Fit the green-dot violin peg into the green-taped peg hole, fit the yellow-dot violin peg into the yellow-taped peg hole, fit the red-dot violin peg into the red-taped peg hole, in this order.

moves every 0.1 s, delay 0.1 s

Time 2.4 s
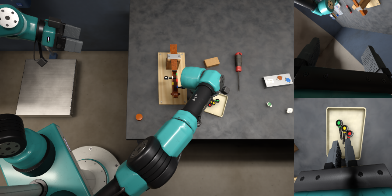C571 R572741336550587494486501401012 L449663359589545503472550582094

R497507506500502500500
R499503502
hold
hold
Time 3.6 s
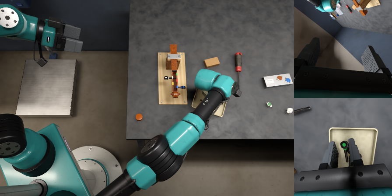C571 R589751335549587492484499401026 L449663359589545503472550582094

R507513498
R503508500
R501503500
R500500500500500500492
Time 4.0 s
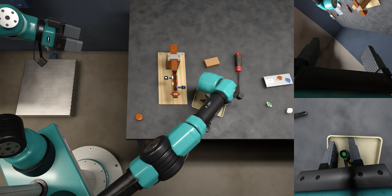C571 R592755335549587492484499401026 L449663359589545503472550582094

hold
hold
R500500500500500500495
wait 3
R500499500
R500498500500502500500
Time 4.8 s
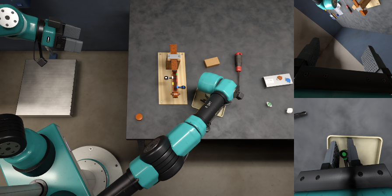C571 R592755335549587492484499401021 L449663359589545503472550582094

R501498501500507500500
R502500501500511500500
R502501501500514500500
R502501501500514500510
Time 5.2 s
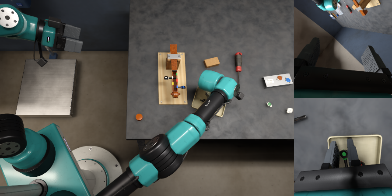C571 R593754335548587487475499403021 L449663359589545503472550582094

R501501501500509500504
hold
hold
hold
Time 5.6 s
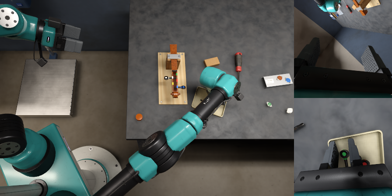C571 R593755335546587481462500407025 L449663359589545503472550582094

hold
R499499500
R496492502500500499500
R490485505
R478481511499500498500
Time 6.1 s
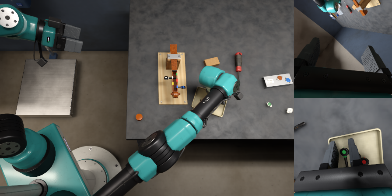C571 R592752336547586481462500407025 L449663359589545503472550582094

R468482515498500497488
R467484514498500497500
R472487510499500497500
R478490507
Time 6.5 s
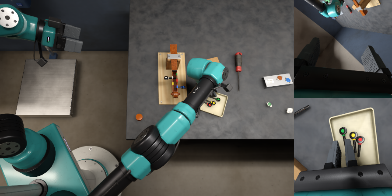C571 R580745341550584479463500407013 L449663359589545503472550582094

R486494504499500499500
R494498502
hold
hold
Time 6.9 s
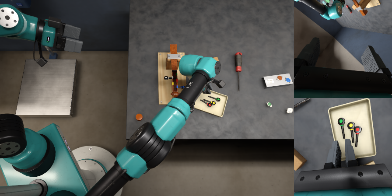C571 R574743343552583479463499407013 L449663359589545503472550582094

hold
R508507496 L507502501503504501460
R516515493501499500500 L517504501506510501460
R519521492 L529507502510517501460
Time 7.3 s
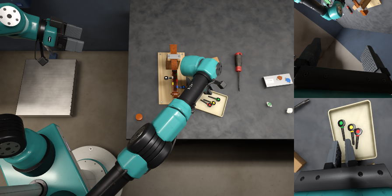C571 R577745342552583479463499407013 L451663359589546500475547585085

R516521494501499500500 L537508504513522500460
R511519495500499500500 L537507504513522498460
R506514497500499500487 L533506504512520496460
R502508500 L525504503509515496460
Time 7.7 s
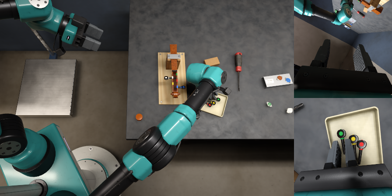C571 R583753339552583480464500407013 L466666360587547482504530595049

R501503500 L518503502507510496500
L510501501504505497500
hold
hold
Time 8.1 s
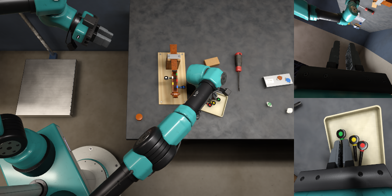C571 R583755339552583481465500406005 L473667361586545475517521596014

hold
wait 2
R500496500 L507501502502504499500
R500492500 L515502503505509497500
R501487499501500499500 L524504504509513494500
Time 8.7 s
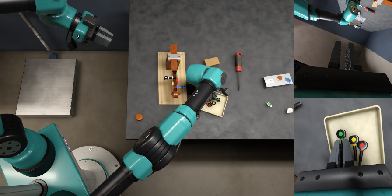C571 R583754339552583481465500406005 L474667361586544473520520596014

R501483498502500498500 L531504505511516490500
R502478497504499497500 L541506507514520487500
R502475494507498496500 L548507508517522483500
R501473490511498495500 L551509507518523481500
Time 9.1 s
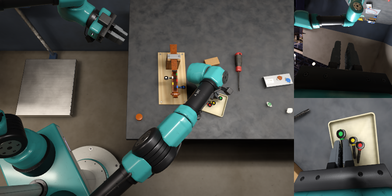C571 R583747338555582484465504406005 L487669364583539460544500590014

R498473489513497494500 L550511507518522480500
R493473488513496494500 L551513506519521478500
R488475488513496495500 L550514503519521477500
R483476490513495495500 L549517500518520477500
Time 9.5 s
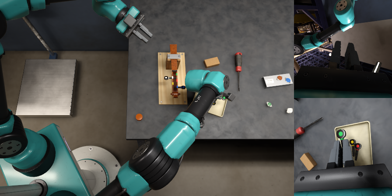C571 R582735334562579501471524407005 L509674367576529442564460565014

R479479492512494495500 L548520498518519477500
R475482495511493495500 L547523495518519476500
R474485499510492494500 L545525492518519476500
R475489504508492494500 L542528488517519476500
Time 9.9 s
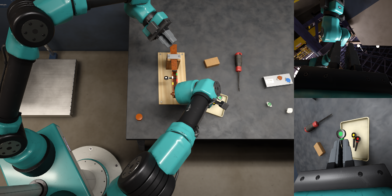C571 R573726330567571521482543412005 L531682366565523428559424529014

R476491508506492494500 L541530484516519475500
R479494510504492495500 L538533481516519475500
R482495511503493495500 L535535478515518476500
R485496510503494496500 L531537476514518476500
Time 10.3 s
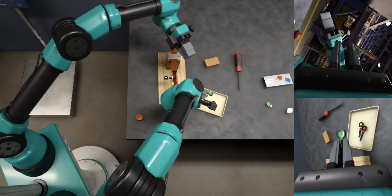C571 R562722333569563536497552415005 L548695360550522416529405492014

R487496510503495496500 L527537475513517477500
R490498508502496497500 L521531476510515481500
R492498507501496498500 L515526480508512484500
R494498505501497499500 L509519486506508489500
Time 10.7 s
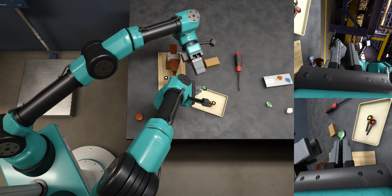C571 R557720337569557544507556417005 L560711349534525409491405471014

R496499503501498499500 L505512491503505493500
L502506496501502497500
hold
hold
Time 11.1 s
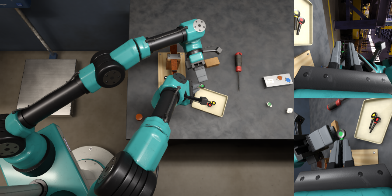C571 R555720339568556547510557418005 L563717345529526408477409467014

L503501495501499500500
L506502490502498500500
L506502489502499500500
L503502491
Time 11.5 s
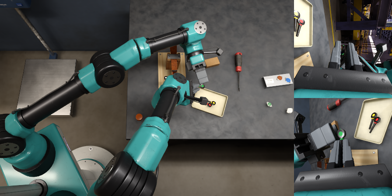C571 R555720339568556547510557418005 L564717343531527409478409465014

L502501495
hold
hold
L499500500500500500486
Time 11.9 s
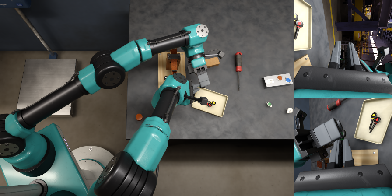C571 R555720339568556547510557418005 L566717340531528409478409464014

hold
hold
hold
hold
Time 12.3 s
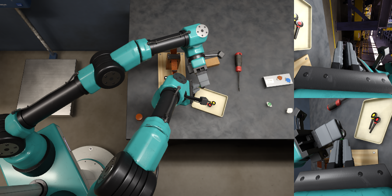C571 R555720339568556547510557418005 L565717340531528409478409464007

hold
R500500500500500500510
R500500500500500500507
hold
hold
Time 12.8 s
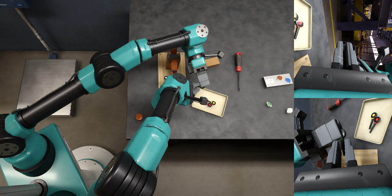C571 R555720339568556547510557418012 L565717340531528409478409464007

R496498496
R489496489499500502500
R484504479496499507500 L500501501503499502500
R483521468493497513500 L499504503508498505500
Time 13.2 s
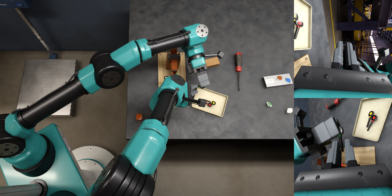C571 R552719335567558546509556417012 L565718340531529409478409464007

R484528465494496517500 L497507506515497509500
R486524471496496516500 L495510511522495513500
R490517478498497513500 L493510515529494514500
R494510486500498508500 L491510520534494513500
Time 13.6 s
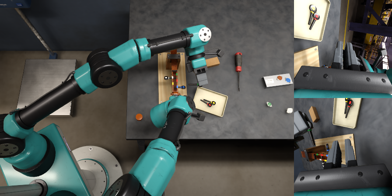C571 R545729322550575544501550413012 L564721344529556422495420441007

R497505493501499504500 L491509522536495510500
R498503497500499502500 L491508524538497507500
L492507523536500503500
L493505523535502500500
